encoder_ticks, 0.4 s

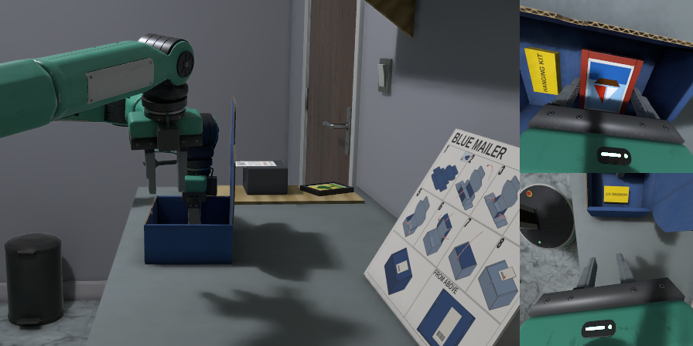R joints 99 52 -87 105 -74 86 -45, 570 -220 1034, 1 25 -97, 99 14 5, 36. L joints 87 21 -92 87 87 -87 63, 621 44 881, -1 0 -100, 6 100 0, 90. Torso joints 577. Base. Camera 596 -1291 1255, 12 98 -19, 99 -11 2
3176,2640,1062,3238,1208,3032,1541,36,3035,2288,1000,3040,3041,1063,2763,90,577,0,0,2048

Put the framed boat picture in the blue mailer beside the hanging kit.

3176,2639,1062,3237,1208,3032,1541,36,3032,2288,999,3038,3038,1067,2762,86,577,0,0,2048
